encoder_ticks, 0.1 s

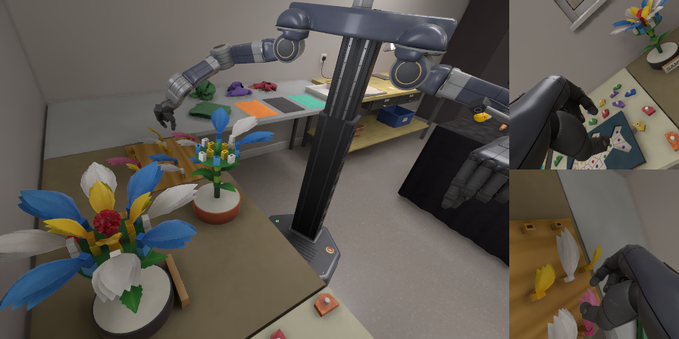R joints 77 73 -100 81 37 -92 85, 396 -559 151, -27 -5 -96, 17 -99 0, 14, tips 15 26 124, 15 67 125, 6 44 75, -10 40 66, -21 39 59. L joints 87 82 -76 92 107 -51 -28, 522 378 366, 31 -15 -94, -84 41 -35, 19, tips 15 -23 125, 15 -71 126, 7 -44 75, -10 -40 66, -21 -39 59. Torso joints 679. Base. Camera 1002 255 625, -70 -43 -57, -57 82 9
2921,2883,915,2967,2470,1003,3020,14,15,26,124,15,67,125,6,44,75,-10,40,66,-21,39,59,3035,2984,1178,3097,3263,1468,1727,19,15,-23,125,15,-71,126,7,-44,75,-10,-40,66,-21,-39,59,679,0,0,2048

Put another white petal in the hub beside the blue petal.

2892,2853,932,2849,2466,1010,3046,14,15,26,124,15,67,125,6,44,75,-10,40,65,-21,39,60,3035,2984,1178,3097,3262,1468,1727,19,15,-23,125,15,-70,126,7,-44,75,-10,-40,66,-21,-39,59,679,0,0,2048
